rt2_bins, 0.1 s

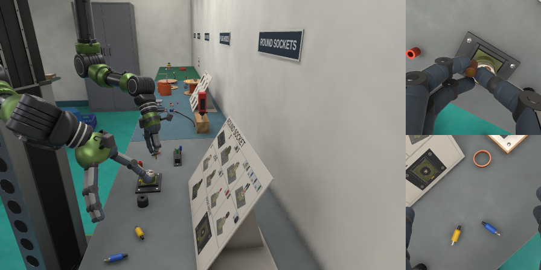R 490 -308 200, 55 -12 -83, -30 -95 -6, 126, tips 0 -75 146, 12 74 147, -12 74 147. L 393 63 130, -2 11 -99, 70 -71 -10, 1, tips 0 9 145, 12 -12 147, -12 -5 145. Base. Camera 777 -728 531, -23 90 -37, 97 24 0

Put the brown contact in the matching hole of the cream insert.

0 128 128 128 128 128 128 0 128 128 128 128 128 128 128 128 128 127 124 122 128 128 126 255 128 128 128 128 128 128 128 128 128 128 128 128
